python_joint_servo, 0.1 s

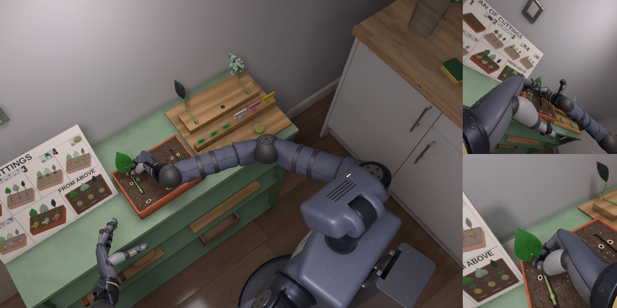R joints 75 -6 -82 54 23 -65 143, 738 117 85, 52 56 -64, 62 -76 -17, 0, tips 15 35 125, 17 51 125, 6 44 68, -10 41 61, -21 40 55. L joints 27 26 29 102 87 -93 45, 516 303 254, 1 -98 -19, -100 -2 6, 96, tips 15 12 123, 21 -106 124, 4 -106 125, -13 -107 122, -28 -104 102. Torso joints 615. Base. Camera 56 451 1480, 29 -38 -88, -78 -63 2
right.servo_j([1.302, -0.099, -1.437, 0.941, 0.409, -1.136, 2.498])
right.gripper.move(0.000)
right.move_thumb(0.015, 0.035, 0.125)
right.move_index(0.017, 0.051, 0.125)
right.move_middle(0.006, 0.044, 0.068)
right.move_ring(-0.010, 0.041, 0.061)
right.move_little(-0.021, 0.040, 0.055)
left.servo_j([0.479, 0.455, 0.513, 1.779, 1.522, -1.620, 0.778])
left.gripper.move(0.096)
left.move_thumb(0.015, 0.012, 0.123)
left.move_index(0.021, -0.106, 0.124)
left.move_middle(0.004, -0.106, 0.125)
left.move_ring(-0.013, -0.107, 0.122)
left.move_little(-0.028, -0.104, 0.102)
torso.move(0.615)
base.move(0.000, 0.000, 0.000)

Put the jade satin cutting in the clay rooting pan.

right.servo_j([1.286, -0.084, -1.424, 0.948, 0.416, -1.107, 2.500])
right.move_thumb(0.017, 0.042, 0.123)
right.move_index(0.017, 0.050, 0.124)
right.move_little(-0.021, 0.040, 0.054)
